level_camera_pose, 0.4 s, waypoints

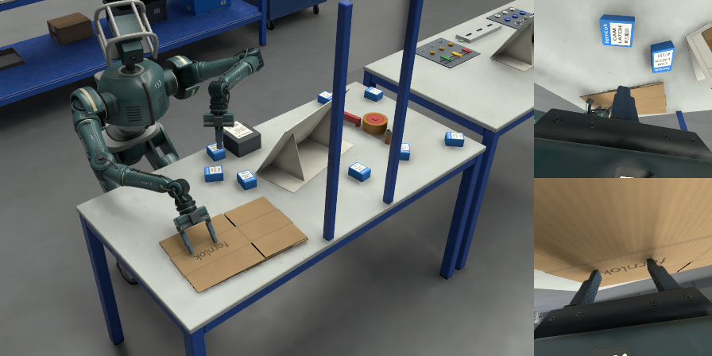R -225 1441 1531, 39 74 -55, 83 -3 55, 80. L -185 1295 1914, 0 91 -42, 100 0 -1, 0. Base. Camera 1468, 0 60 80, 100 1 0
R444860633539574445583497555080 L454824728500591458600500499000 B500500500

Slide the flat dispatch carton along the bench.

R424863634534580451582500557080
